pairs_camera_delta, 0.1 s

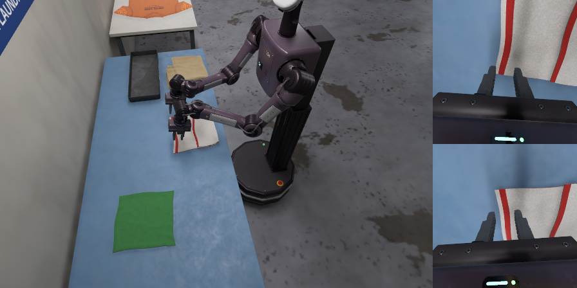R -245 -190 1430, -21 62 75, 96 -3 29, 32. L -205 -34 1313, -20 62 76, 96 -3 29, 30. Base. Camera 1105, 0 -60 -80

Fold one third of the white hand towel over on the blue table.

R: position x=-4 y=+3 z=+2 rotation rx=+0.4 ry=+1.5 rz=-1.1 | L: position x=-4 y=+3 z=+2 rotation rx=+0.4 ry=+1.5 rz=-1.1 | base forward=+0 left=+0 turn_left=+0.0
